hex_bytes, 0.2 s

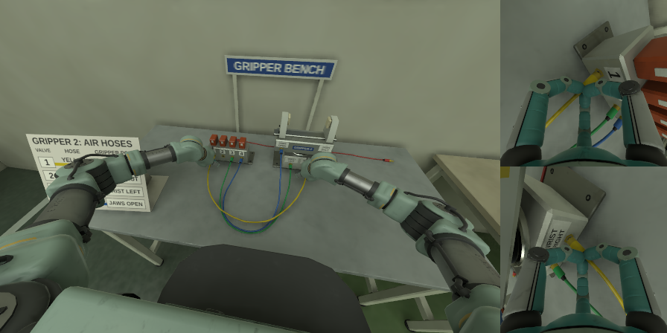R 261 584 521, 8 79 60, -11 61 -79, 2, tips 0 -7 129, 9 4 134, -9 3 135. L -189 579 592, 9 81 58, 13 -59 80, 2, tips 0 7 129, 9 -3 134, -9 -3 134. Base. Camera 624, 0 73 69, 100 0 0

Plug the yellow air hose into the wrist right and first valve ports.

7FE7C4823800800800FFF80080080080080080080080080080484B81C800800800FFF8008008007F37FF7F6800800800800800800
